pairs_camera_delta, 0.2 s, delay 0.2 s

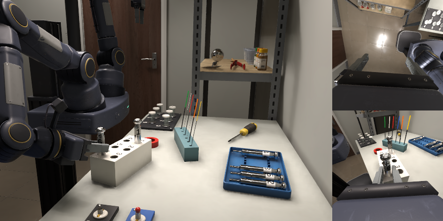R -171 93 723, 60 15 79, 77 16 -61, 23. L -150 -506 1587, 0 97 25, -13 25 -96, 110. Base. Camera 362, 0 -97 -25

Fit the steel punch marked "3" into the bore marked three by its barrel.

R: position x=-8 y=-2 z=-10 | L: position x=+0 y=+0 z=+0 | base forward=+0 left=+0 turn_left=+0.0
